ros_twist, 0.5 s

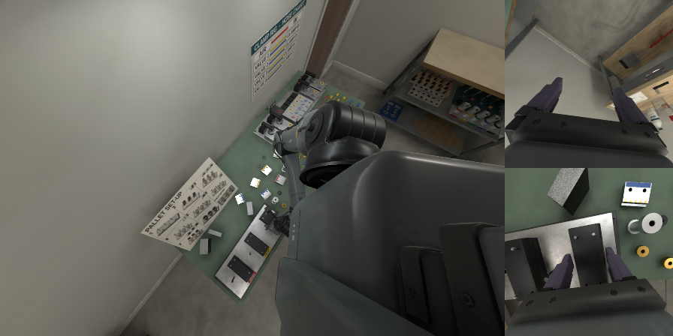R 83 -131 77, 25 -12 -96, -44 -90 0, 61. L 337 423 304, 36 22 -91, -14 97 18, 94. Base. Head -80 69. Camera 170 -55 998, 6 -36 -93, -98 -17 0

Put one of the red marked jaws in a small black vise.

right_twist: {linear: {x: -0.014, y: -0.114, z: 0.113}, angular: {x: 0.04, y: 0.11, z: 0.05}}
right_gripper: {position: 0.064}
left_twist: {linear: {x: 0.000, y: 0.000, z: 0.000}, angular: {x: 0.00, y: 0.00, z: 0.00}}
left_gripper: {position: 0.094}
cmd_vel: {linear: {x: 0.000, y: 0.001}, angular: {z: 0.000}}
head: {pan: 0.00, tilt: 0.00}
